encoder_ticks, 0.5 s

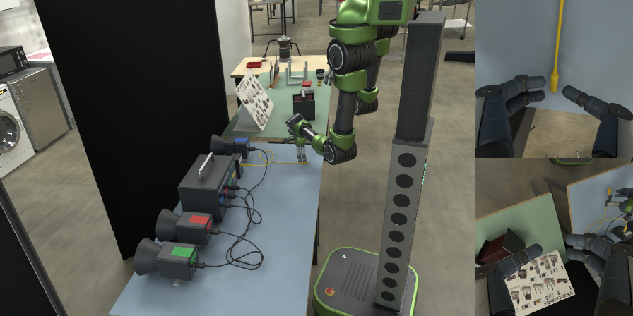R joints 47 6 134 -6 -111 -139, 363 -470 289, 24 26 -93, -9 96 25, 32, tips 0 -25 129, 12 24 130, -12 24 130. L joints -40 1 92 26 -65 145, 371 -95 28, -12 1 -99, 30 -95 -5, 23, tips 0 21 129, 12 -19 131, -12 -19 131. Torso joints 757. Base. Camera -215 1438 983, 47 -74 -49, -87 -49 -10
2585,2111,3573,1974,784,464,32,0,-25,129,12,24,130,-12,24,130,1592,2058,3094,2347,1311,3694,23,0,21,129,12,-19,131,-12,-19,131,757,0,0,2048

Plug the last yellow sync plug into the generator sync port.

2585,2111,3573,1974,784,465,32,0,-25,129,12,24,130,-12,24,130,1588,2055,3041,2349,1369,3687,23,0,20,129,12,-20,131,-12,-20,130,757,0,0,2048
